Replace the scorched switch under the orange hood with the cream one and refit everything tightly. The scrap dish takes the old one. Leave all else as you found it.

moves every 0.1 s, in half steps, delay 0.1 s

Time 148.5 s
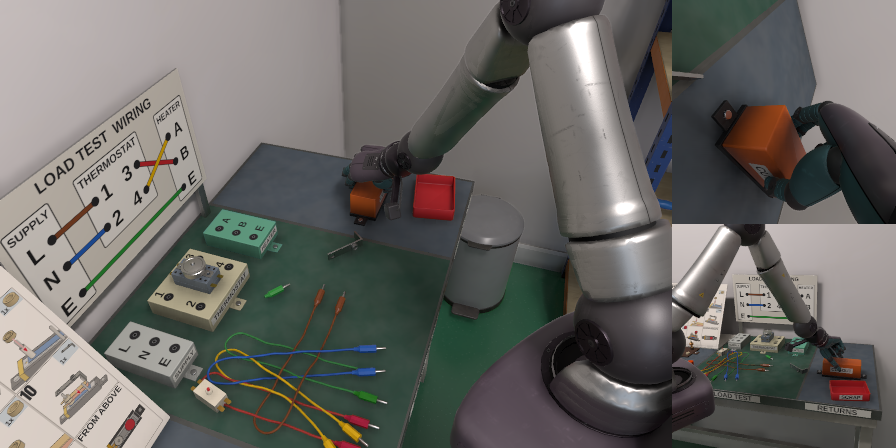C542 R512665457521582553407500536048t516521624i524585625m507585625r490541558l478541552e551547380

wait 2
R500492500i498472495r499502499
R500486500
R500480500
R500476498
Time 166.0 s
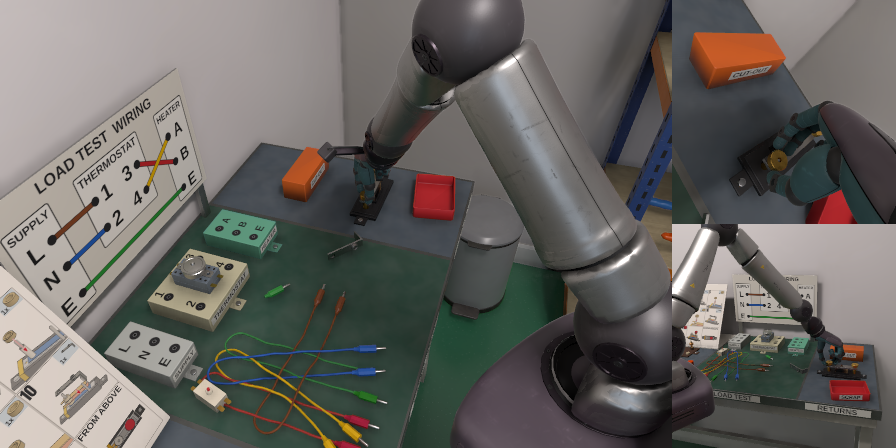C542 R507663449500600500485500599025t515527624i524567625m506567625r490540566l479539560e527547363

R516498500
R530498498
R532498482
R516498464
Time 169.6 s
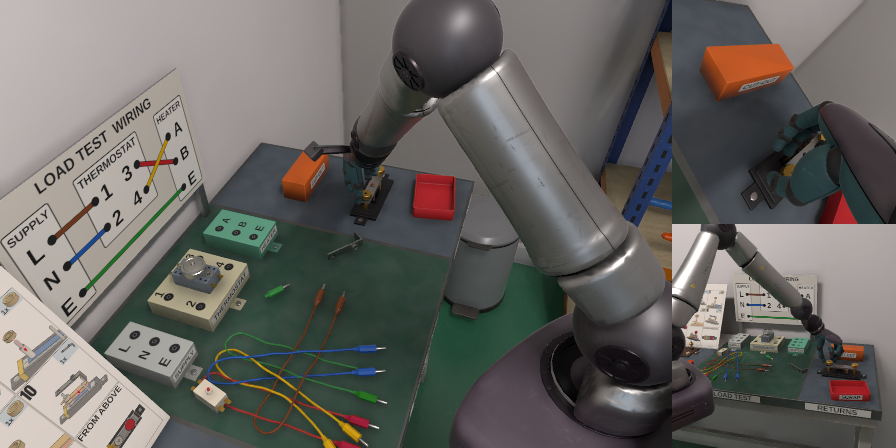C542 R503663451500600500485500599024t515526624i524565625m506566625r490540566l479539560e522549361

R544498494i500502500m500501500
R523498471t491506500
R502498469t490511499
Rt495509499
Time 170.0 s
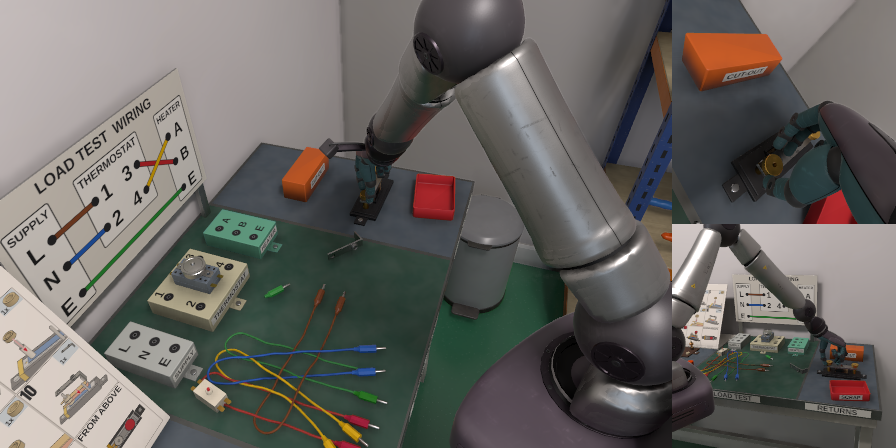C542 R508663450500600500485500599028t515524625i524567625m506567625r490540566l479539560e527548364

Rt499504499
Rt501499500
Rt502498500
Rt502498500
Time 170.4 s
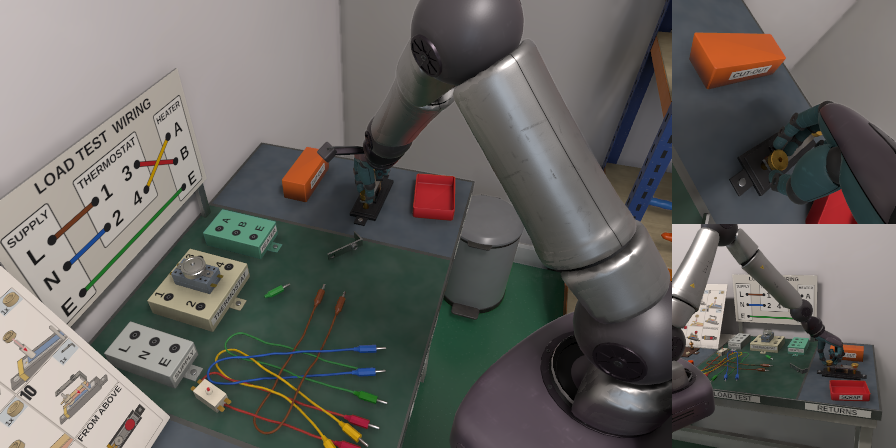C542 R507663449500600500485500599024t513528624i524567625m506567625r490540566l479539560e526547362

R510498501
R527498503
R533500492
R527500470
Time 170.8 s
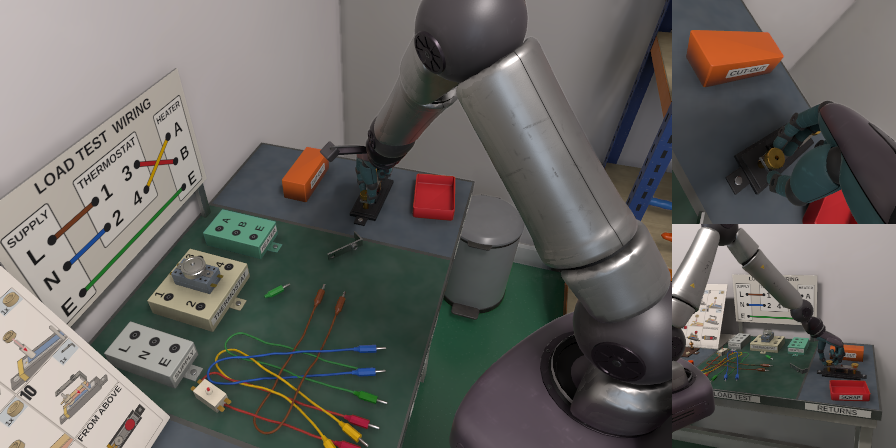C542 R509663449500600500485500599025t515527624i524567625m506567625r490540566l479539560e527547363

R499500460
R463500462i500498500
R439500481i500492499
R430502507i500486498
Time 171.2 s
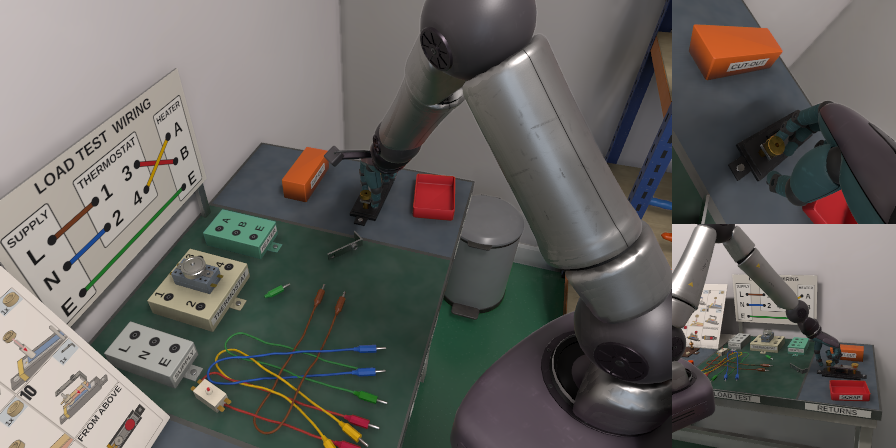C542 R509663445500600501486499599032t515527624i524579627m506568626r490540566l479539560e528545360

R446502523i498484498
R484502534i499495499m501490497
R527498535i500501500m500496499
R558498529i500504501m500499500
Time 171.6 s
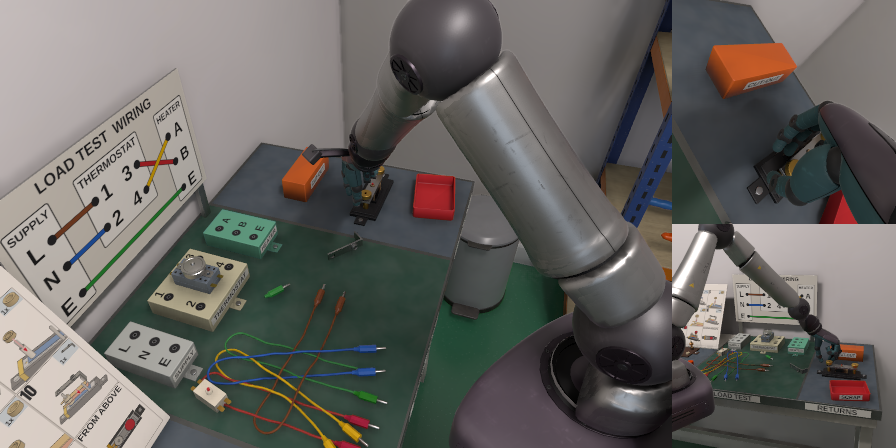C542 R502663449500600500485500599023t515527624i523563625m507567625r490540566l479539560e521549360

R570498513m500501501
R568498497
R544498484
R510498470
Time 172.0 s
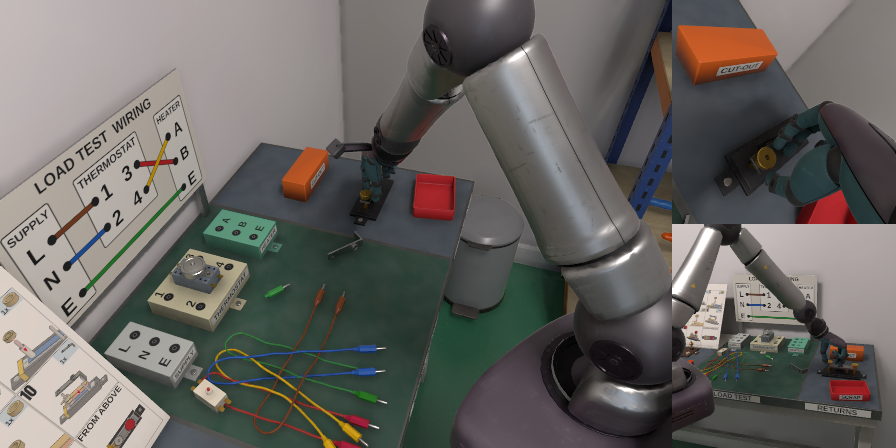C542 R511663451500600500485500599026t515525624i523567626m507567625r490540566l479539560e529546365

R474500467
R444498473
R432500486
R435502498i500494499
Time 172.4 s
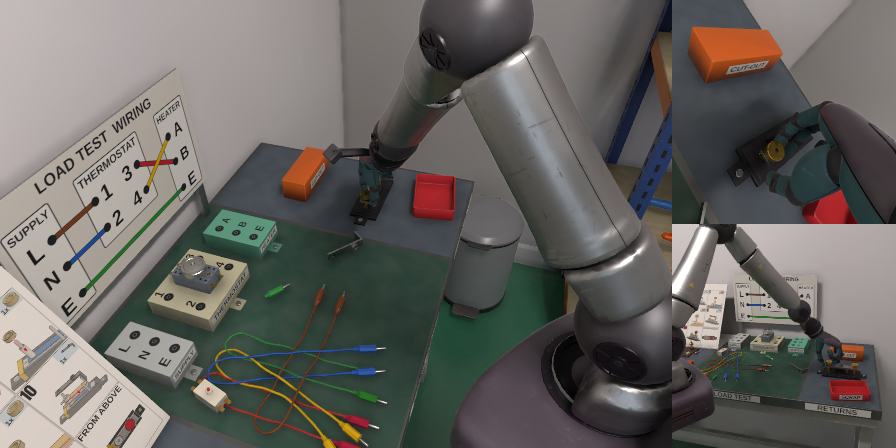C542 R508663447500600501485499599029t515526624i524572626m506568626r490540566l479539560e528546362

R459502511
R493500525m500496498
R528498531m500499499
R558498527
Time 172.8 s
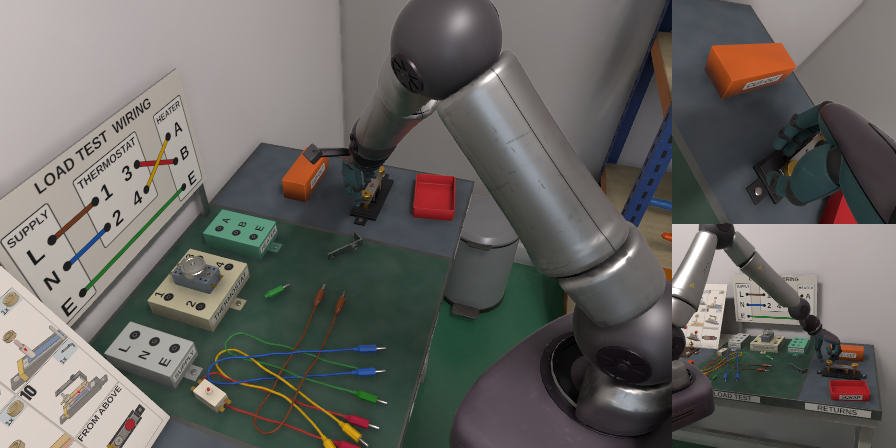C542 R502663449500600500485500599025t515527624i523566625m507567625r490540566l479539560e522549360

R570498511i500501500
R568498497
R544498484
R511498472
